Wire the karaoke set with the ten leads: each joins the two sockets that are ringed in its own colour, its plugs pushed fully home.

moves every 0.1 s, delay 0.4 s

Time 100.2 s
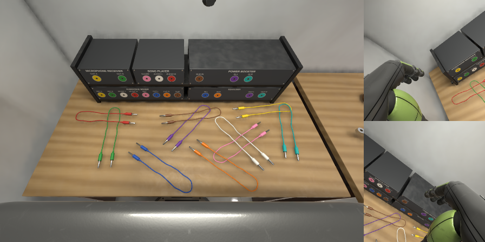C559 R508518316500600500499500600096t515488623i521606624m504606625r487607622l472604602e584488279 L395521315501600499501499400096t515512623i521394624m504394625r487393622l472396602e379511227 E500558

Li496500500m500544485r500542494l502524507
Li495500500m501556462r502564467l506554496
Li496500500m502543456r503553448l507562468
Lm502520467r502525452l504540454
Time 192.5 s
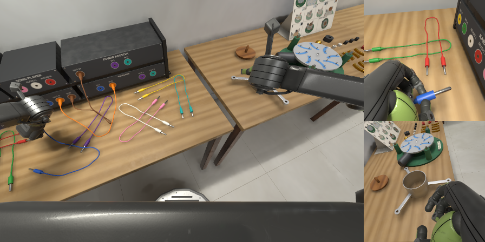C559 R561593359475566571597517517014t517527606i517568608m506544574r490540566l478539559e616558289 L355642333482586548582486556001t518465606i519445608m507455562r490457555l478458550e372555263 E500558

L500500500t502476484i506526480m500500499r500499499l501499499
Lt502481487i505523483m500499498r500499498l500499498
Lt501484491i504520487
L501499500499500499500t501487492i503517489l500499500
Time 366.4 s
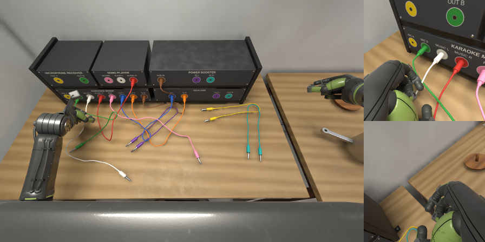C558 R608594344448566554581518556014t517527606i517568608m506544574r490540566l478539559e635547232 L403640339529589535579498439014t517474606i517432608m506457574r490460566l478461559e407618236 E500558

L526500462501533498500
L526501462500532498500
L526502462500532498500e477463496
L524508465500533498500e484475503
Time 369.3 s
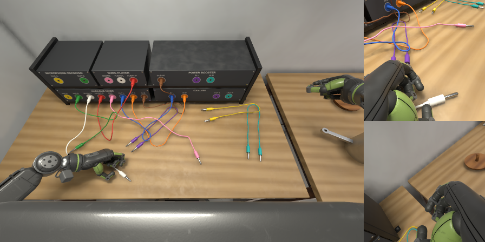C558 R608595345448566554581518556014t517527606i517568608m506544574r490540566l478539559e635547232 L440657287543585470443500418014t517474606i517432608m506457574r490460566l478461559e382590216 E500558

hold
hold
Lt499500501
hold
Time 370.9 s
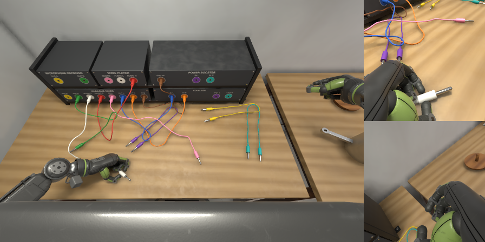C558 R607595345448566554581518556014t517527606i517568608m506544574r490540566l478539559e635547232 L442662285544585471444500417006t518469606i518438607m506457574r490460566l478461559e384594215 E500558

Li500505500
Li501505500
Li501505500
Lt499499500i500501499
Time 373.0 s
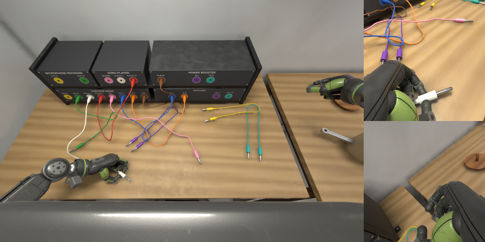C558 R608595345448566554581518556014t517527606i517568608m506544574r490540566l478539559e635547232 L443661285544585471445500416001t519467606i519446608m506456566r490458559l478459553e384593215 E500558

L498472521495467501500t501481487i506523482m500499500r499499499e521519481
L497474523495467501500t501478485i506525479m500500501r499499500l500500501e529531487
L495478527495466500500t502475482i507527476e533540498
L494482530494466499500t502473479i508529473e535543512
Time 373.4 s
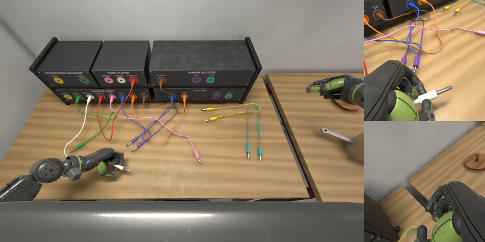C558 R608595345448566554581518556014t517527606i517568608m506544574r490540566l478539559e635547232 L442651290548585480470495405001t519466607i519445609m506455562r490458556l478458550e382587211 E500558

L494484532494467498500t503471478i508530471e534542525
L495485533495467498500l501501500e533539535
L495486533495466498500e532537542
L495486532496466497500t502473478
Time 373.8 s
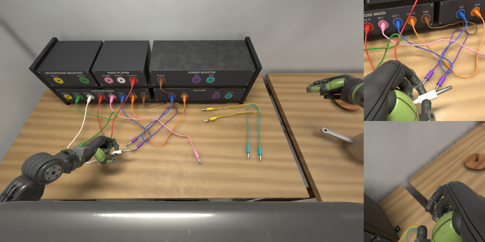C558 R608594345448566554581518556014t517527606i517568608m506544574r490540566l478539559e635547232 L441639301553585500519488403001t519466607i519445609m506455562r490457555l478457550e393600206 E500558

L496486531496467496500
L496485531496468496500
L497483531497468496500
L498482530497467496500
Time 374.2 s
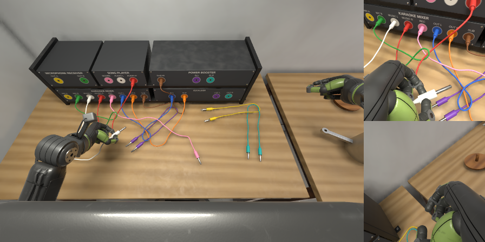C558 R608595344448566554581518556014t517527606i517568608m506544574r490540566l478539559e635547232 L439633316551584520563479425000t519465606i519444608m506455562r490457556l478458551e408617220 E500558

L498484529498471496500e526498553
L499489529499477496500e511491545
L498495524499486498500t502474480e502491531
L498498516500494499500t501478484i507530476e501494517
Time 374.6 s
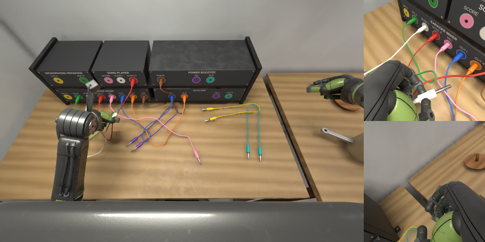C558 R607595344448566554581518556014t517527606i517568608m506544574r490540566l478539559e635547232 L437626331541582539589471466000t519464606i518444608m506455562r490457556l478458551e423625244 E500558

L498500507500498500500t500481487i506527479m500499498r500499498l500499499
L499500502t500485490i506524483
Lt499489493i504520487
Lm500501500r500500501
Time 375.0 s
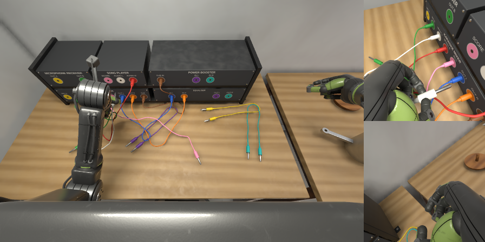C559 R607595344448566554581518556014t517527606i517568608m506544574r490540566l478539559e635547231 L436621343530582549594466499000t519464606i518444608m506455562r490457556l478458551e430623263 E500558

hold
Lm500501502l501501501
hold
L498499497
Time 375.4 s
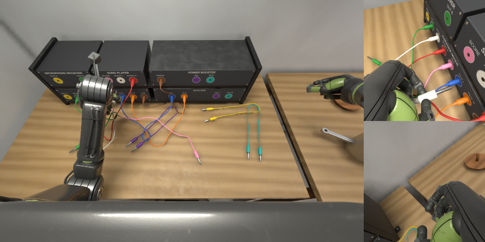C559 R607595344448566554581518556014t517527606i517568608m506544574r490540566l478539559e635547232 L436621346529582550594466501002t519466607i519445608m506454560r490456554l478457550e430622265 E500558

hold
hold
hold
hold
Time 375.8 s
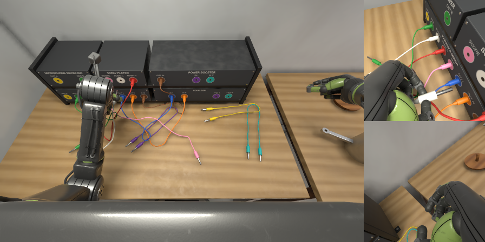C559 R607595344448566554581518556014t517527606i517568608m506544574r490540566l478539559e635547232 L436621346529582550594466501002t518466607i519445608m506455562r490456555l478458550e430622265 E500558

hold
L499499503499500499500
L500499508
L500499515497499500500
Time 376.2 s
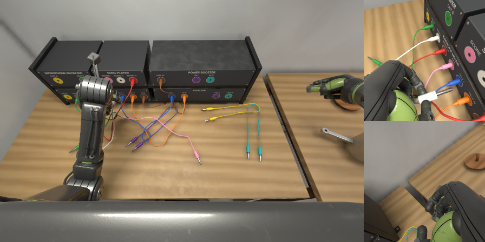C559 R607595344448566554581518556014t517527606i517568608m506544574r490540566l478539559e635547232 L436621345529582550594466500002t518467607i519445608m506455562r490456556l478458550e430622265 E500558

L500499520496499500500
L500498522496500500500
L500498521497500500500
L500498515498500500500
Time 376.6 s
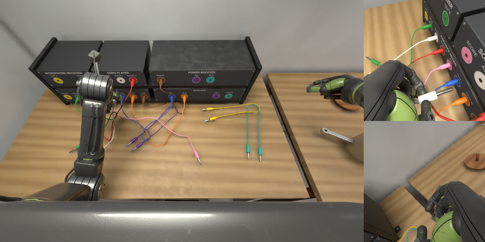C559 R607595344448566554581518556014t517527606i517568608m506544574r490540566l478539559e635547232 L436621348529582549594466501002t518467607i519445608m506455562r490456556l478458550e431622267 E500558

L499499508
L499499502
hold
L499499499
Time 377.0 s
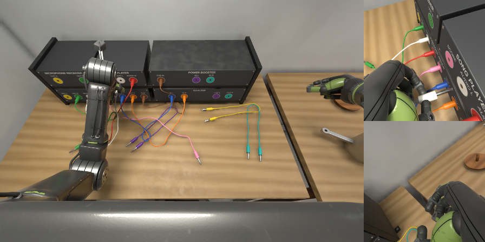C559 R607595344448566554581518556014t517527606i517568608m506544574r490540566l478539559e635547231 L436621356529585544594466504002t518467607i519445608m506455562r490456556l478458550e433617276 E500558

hold
hold
hold
hold
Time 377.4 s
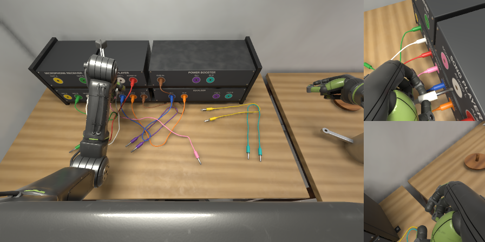C559 R607595344448566554581518556014t517527606i517568608m506544574r490540566l478539559e635547231 L436621359529585544594466504002t518467607i519445608m506455562r490456556l478458550e433616278 E500558

hold
hold
L499499501
L499499502
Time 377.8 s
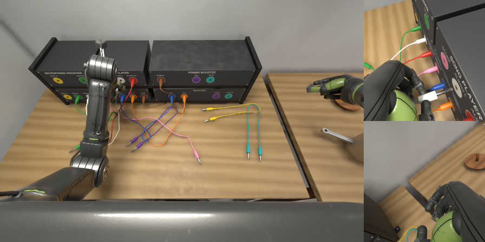C559 R607595344448566554581518556014t517527606i517568608m506544574r490540566l478539559e635547231 L436621359529585544594466504002t518467607i519445608m506455562r490456556l478458550e433616278 E500558

L499499505
L499499507
L500498508
L500499508
L500499509
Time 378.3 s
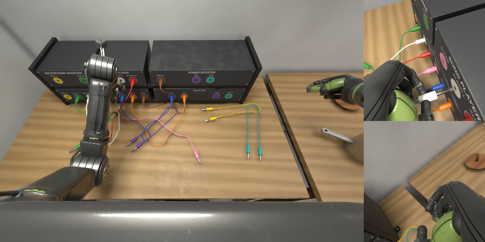C559 R607595344448566554581518556014t517527606i517568608m506544574r490540566l478539559e635547231 L436621360529585544594466504002t518467607i519445608m506455562r490456556l478458550e433616279 E500558

L500498510
L500498512t503484490i505521484
L500499511t503480488i506524482
L500499510t504478486i506526479e498495506
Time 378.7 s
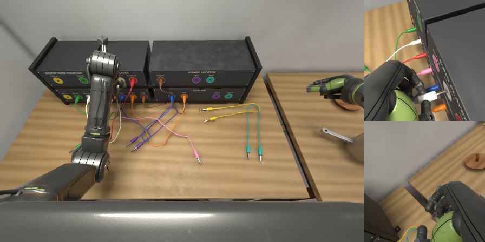C559 R607595344448566554581518556014t517527606i517568608m506544574r490540566l478539559e635547231 L437621363529585543594466504002t518466607i519445608m506455562r490456556l478458550e434615281 E500558

L500499509t504475483i507528476
L500499507t505472480i508529472
Lt505471479i508530471
hold
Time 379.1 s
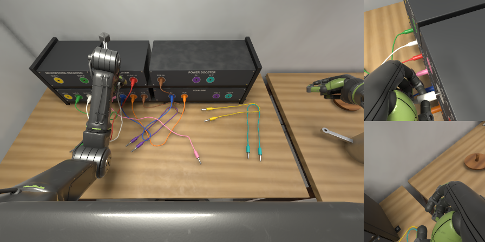C558 R607594345448566554581518556014t517527606i517568608m506544574r490540566l478539559e635547232 L437621368529585543594466504001t517466606i519445608m506455562r490456556l478458550e435613285 E500558

Lt505472479
hold
hold
L499499505
L499499507
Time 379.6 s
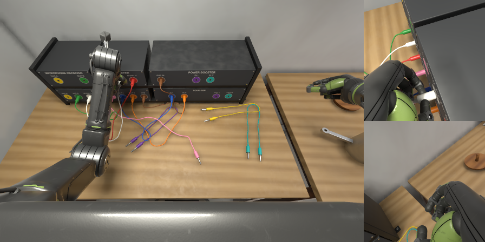C558 R607595345448566554581518556014t517527606i517568608m506544574r490540566l478539559e635547232 L437621369529585543594467504000t517465606i519444608m506455562r490456556l478458550e434612285 E500558

L499499510
L499499512
L498499512t506473479i508531474
L498499511
hold
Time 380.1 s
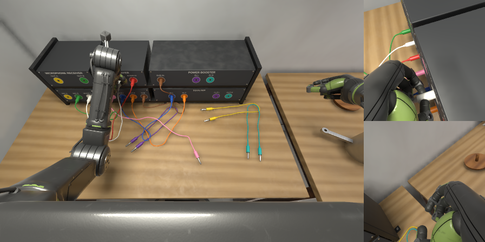C558 R607595345448566554581518556014t517527606i517568608m506544574r490540566l478539559e635547232 L437621369529586543594466504000t517464606i519444607m506455562r490456556l478458550e434612286 E500558

hold
hold
hold
L498499504t504486492i504519489
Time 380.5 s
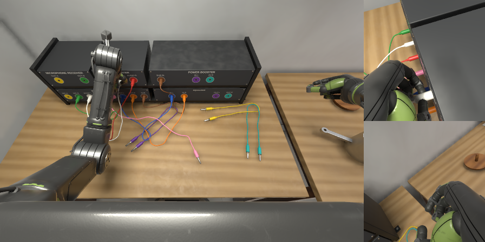C558 R607594345448566554581518556014t517527606i517568608m506544574r490540566l478539559e635547233 L437621371528586543594467504000t514463604i518443608m506455562r490456556l478458550e434611288 E500558

L499499500500500499500t501500500i500501500
L499500499t500502500i500498500
Lt500504499i500496499
Lt500510500i499491499m500501503r500501502l500501501
L499499498t502512501i499490499m500501506r500502505l500501503
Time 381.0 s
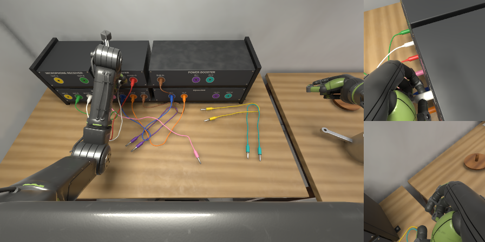C558 R607594345448566554581518556014t517527606i517568608m506544574r490540566l478539559e635547233 L437621370528585544594466504000t514464605i518443608m506455562r490456556l478458550e435611287 E500558

L499496496t503507502i499493500m500500507r500501504l501502506
L498494494t503501501i500498500m500500506r500502506l500501504
L496489490500501500500i500501500m500500505r500500504
L495485483500504501500m500501504r500500502l500500502
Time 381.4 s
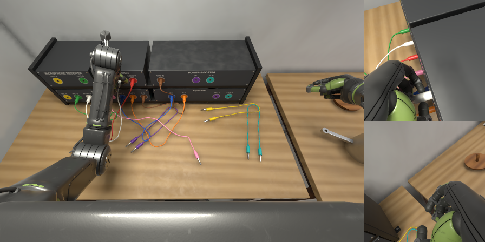C559 R607595344448566554581518556014t517527606i517568608m506544574r490540566l478539559e635547231 L437621369529585543594466504010t514470605i518436608m506455564r490457557l478459551e435611285 E500558

L499485473501512502500m500501503r500500502e496510486
L503489463502520502500e516520476
L509493457502526503500m500500501l500500502e523523468
L517496456502530504500r500501501e513519466
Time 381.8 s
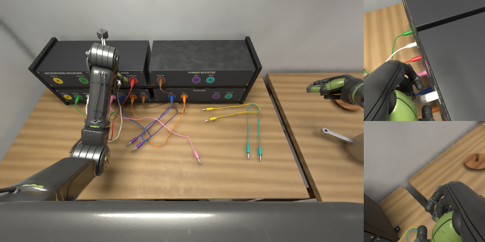C559 R607595344448566554581518556014t517527606i517568608m506544574r490540566l478539559e635547231 L436617366529585543594466503015t517474606i517432607m506456572r490459563l478460556e434612285 E500558

L527497463503533504500r500501501e491513470
L538498471503534503500r500501501l501500501e472506478
L545500477503533502500r500500501e472501486
L548501480503533501500r500500501e487501490
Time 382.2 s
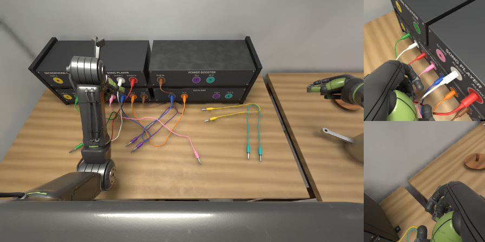C559 R607595344448566554581518556014t517527606i517568608m506544574r490540566l478539559e635547231 L440613350539586534591470472014t517474606i517432607m506457574r490459564l478460558e438619275 E500558

L551500481504534501500l500501501e498502494
L552499481504534500500
L552499481504534499500e495498502
L551499481504533499500e490495507
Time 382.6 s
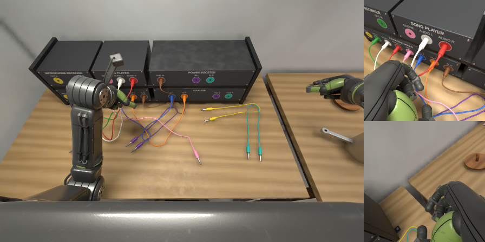C559 R607595344448566554581518556014t517527606i517568608m506544574r490540566l478539559e635547232 L457613337547586517567477430015t517474606i517432607m506457574r490460566l479460559e431622265 E500558

L550499481504533499500e497496510
L549501482504533498500
L545508484504533497500
L539517485503533497500
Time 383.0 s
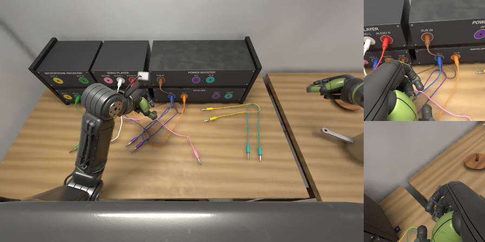C559 R607595344448566554581518556014t517527606i517568608m506544574r490540566l478539559e635547232 L480613328550586497524483405015t517474606i517432607m506457574r490460566l478461560e429623264 E500558

L529531488503533497500
L520543491503533496500
L514550492502533496500
L513552493502532496500
